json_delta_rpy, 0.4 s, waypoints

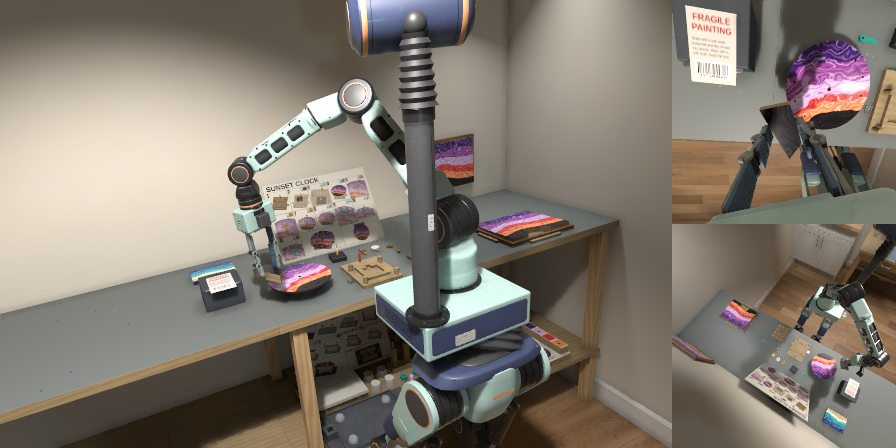R 407 343 144, 2 -9 -100, 35 -93 10, 43. Base. Camera -758 579 648, 88 -35 -33, -40 -91 -11

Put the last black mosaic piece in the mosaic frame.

{"arm": {"position": {"x": -7.8, "y": -146.3, "z": 0.1}, "rotation": {"roll": 0.0, "pitch": 0.6, "yaw": 8.1}, "grip": 0.24}, "base": {"forward": 0.0, "left": -0.1, "turn_left": 0.0}}
